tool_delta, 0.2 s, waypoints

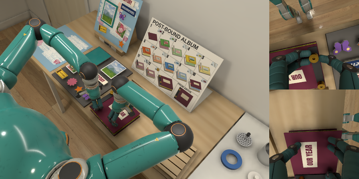R -51 915 556, -1 100 0, -75 -1 -66, 72, tips 0 -44 145, 12 45 146, -12 44 146. L -181 925 633, 0 100 -1, -43 0 90, 17, tips 0 19 130, 12 -15 131, -12 -15 131. Base. Camera 963, 0 79 62, 100 -1 0

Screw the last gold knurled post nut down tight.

R501500508501500500501t500499500i500500501m500501500 L499501500500500498483t500496500i500501500m500506500 B500500500
